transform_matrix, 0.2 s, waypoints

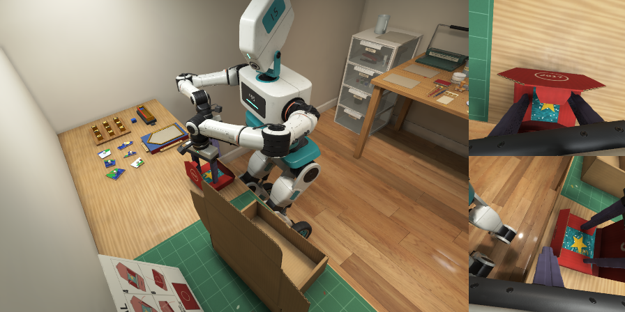R 364 58 900, 1 51 -86, 92 33 20, 0. L 454 140 888, 0 0 -100, 43 -90 0, 82. Base. Camera 670 909 1683, -31 -68 -66, -88 47 -7
right matrix: -0.384 0.923 0.006 0.364 0.797 0.329 0.506 0.058 0.465 0.199 -0.863 0.900; gripper: 0.000
left matrix: 0.902 0.431 -0.001 0.454 0.431 -0.902 0.000 0.140 -0.001 -0.001 -1.000 0.888; gripper: 0.082
base: 0.000 0.000 0.000

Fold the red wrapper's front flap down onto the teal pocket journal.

right matrix: -0.363 0.931 -0.044 0.379 0.778 0.329 0.534 0.060 0.512 0.160 -0.844 0.902
left matrix: 0.903 0.430 0.004 0.454 0.430 -0.903 -0.006 0.139 0.001 0.008 -1.000 0.883; gripper: 0.078
